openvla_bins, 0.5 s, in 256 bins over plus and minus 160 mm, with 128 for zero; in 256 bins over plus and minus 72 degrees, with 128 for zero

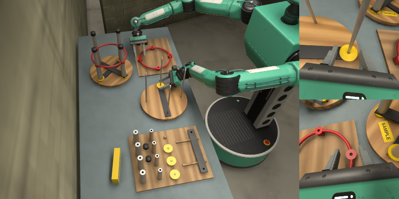R -64 -300 1654, 13 98 13, -98 15 -11, 49. L 73 -93 1521, -82 38 43, -4 -78 62, 57. Base. Camera 1172, 0 -62 -79

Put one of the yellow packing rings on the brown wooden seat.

128 128 128 128 128 128 114 128 110 105 128 128 128 133 128 128 128
